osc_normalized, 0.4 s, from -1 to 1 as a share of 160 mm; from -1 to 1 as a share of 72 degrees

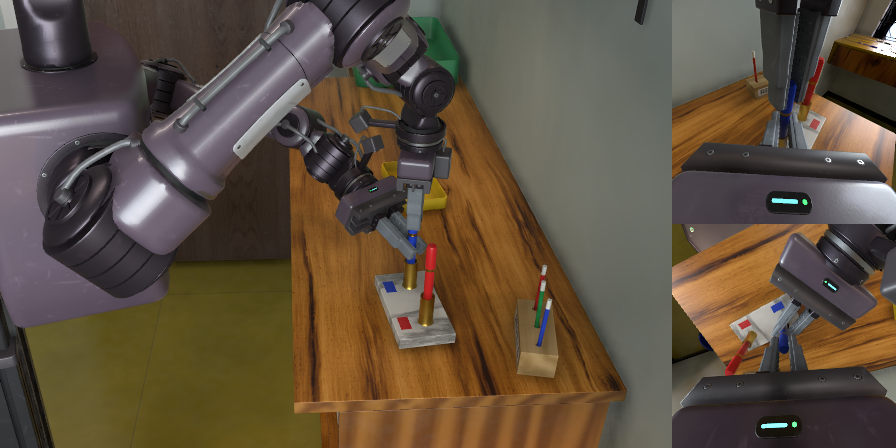R 506 14 143, 0 0 -100, 53 85 0, 13. L 506 12 92, 33 -87 -36, -93 -36 0, 11. Base. Camera 56 -864 740, 30 80 -53, 94 -34 1

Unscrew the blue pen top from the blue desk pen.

[0.001, 0.000, 0.003, -0.001, 0.000, 0.666, 1.00, 0.000, 0.000, 0.000, 0.000, 0.000, 0.000, 1.00, 0.000, 0.000, 0.000]
